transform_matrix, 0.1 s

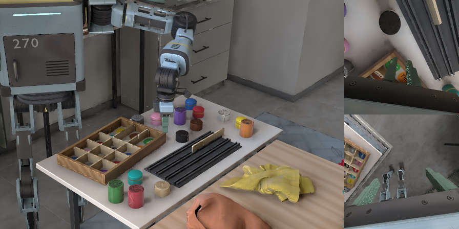R 385 -197 371, 0 0 -100, 0 -100 0, 110. L 384 431 82, 0 0 -100, 99 -16 0, 22. Base. Camera 2035 0 1025, -86 24 -46, 25 97 3
right matrix: 1.000 0.001 0.002 0.385 0.001 -1.000 -0.001 -0.197 0.002 0.001 -1.000 0.371; gripper: 0.110
left matrix: 0.159 0.987 0.001 0.384 0.987 -0.159 -0.004 0.431 -0.003 0.002 -1.000 0.082; gripper: 0.022
base: 0.000 0.000 0.000

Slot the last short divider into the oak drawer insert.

right matrix: 1.000 0.001 0.001 0.385 0.001 -1.000 -0.002 -0.197 0.001 0.002 -1.000 0.371
left matrix: -0.007 1.000 0.003 0.386 1.000 0.007 -0.004 0.473 -0.004 0.003 -1.000 0.084
